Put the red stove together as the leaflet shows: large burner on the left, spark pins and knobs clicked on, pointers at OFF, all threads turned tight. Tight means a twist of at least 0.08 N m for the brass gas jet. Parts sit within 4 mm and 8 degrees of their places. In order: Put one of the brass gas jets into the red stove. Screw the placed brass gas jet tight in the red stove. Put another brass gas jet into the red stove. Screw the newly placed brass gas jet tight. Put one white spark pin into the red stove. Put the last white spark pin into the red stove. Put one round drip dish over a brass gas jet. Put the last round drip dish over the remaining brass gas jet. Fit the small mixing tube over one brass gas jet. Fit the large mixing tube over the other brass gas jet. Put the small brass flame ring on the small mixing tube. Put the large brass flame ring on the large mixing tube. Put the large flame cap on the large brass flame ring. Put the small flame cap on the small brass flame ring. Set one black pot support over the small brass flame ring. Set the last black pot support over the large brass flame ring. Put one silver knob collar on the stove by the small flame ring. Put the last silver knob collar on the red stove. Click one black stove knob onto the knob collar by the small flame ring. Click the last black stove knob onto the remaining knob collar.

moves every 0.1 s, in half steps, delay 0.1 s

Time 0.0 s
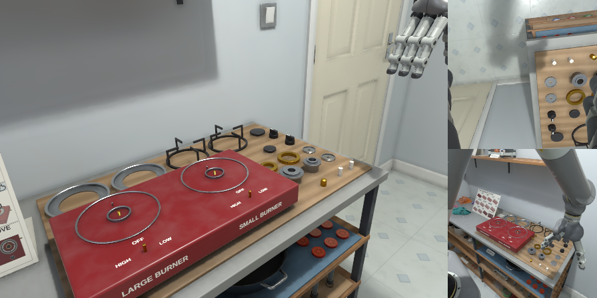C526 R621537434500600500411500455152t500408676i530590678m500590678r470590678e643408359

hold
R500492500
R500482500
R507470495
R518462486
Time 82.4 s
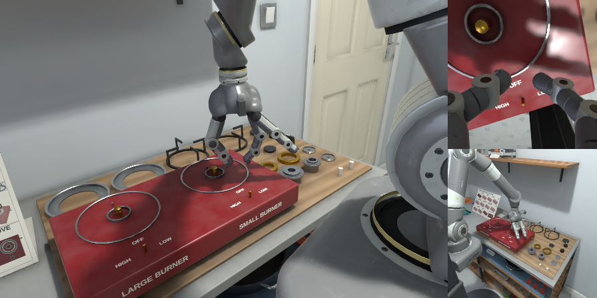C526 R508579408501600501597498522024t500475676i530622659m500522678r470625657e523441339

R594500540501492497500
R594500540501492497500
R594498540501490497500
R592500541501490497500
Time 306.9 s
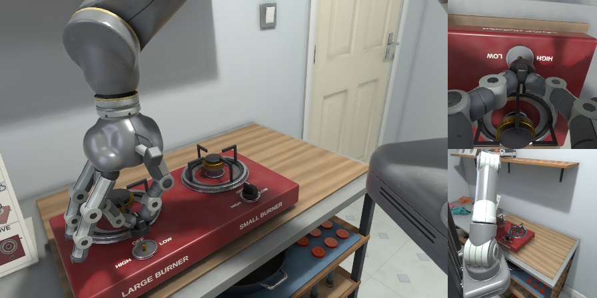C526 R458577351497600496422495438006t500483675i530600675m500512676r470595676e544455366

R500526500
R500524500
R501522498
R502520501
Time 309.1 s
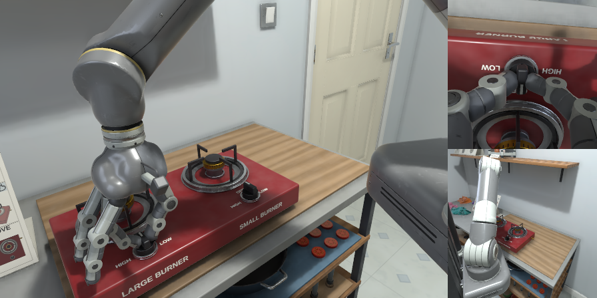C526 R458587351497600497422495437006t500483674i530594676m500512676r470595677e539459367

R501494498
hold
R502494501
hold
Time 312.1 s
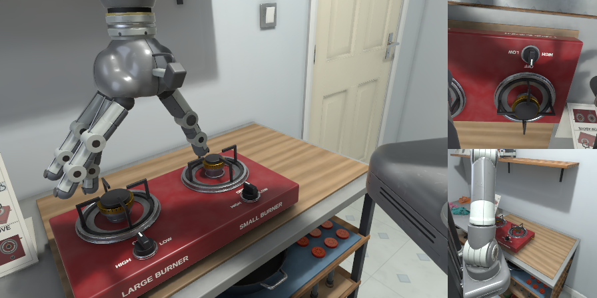C526 R468550350496600496422495437152t500407676i530625657m500590678r470624657e562443362

hold
hold
hold
hold
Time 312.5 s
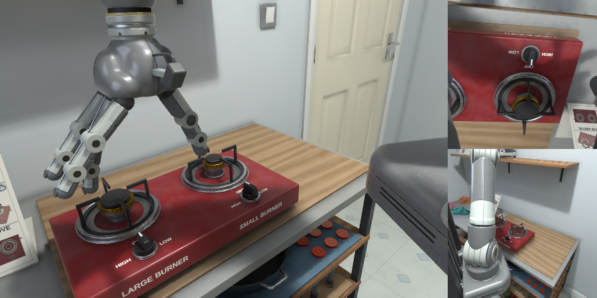C526 R468550350496600496422495437152t500407676i530625657m500590678r470624657e562443362

done
